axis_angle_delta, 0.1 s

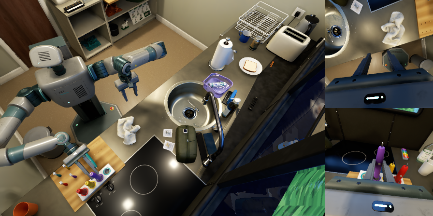R 711 -66 1038, 91 24 -35, 25 -97 0, 25. L 407 310 1118, 9 1 -100, 8 -100 0, 60. Base. Camera 996 143 2065, -39 27 -88, 51 86 4

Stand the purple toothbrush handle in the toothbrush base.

right position: 0.0 0.0 -0.9; gripper: 0.0
left position: 0.0 0.0 0.0
base: 0.0 0.0 0.0
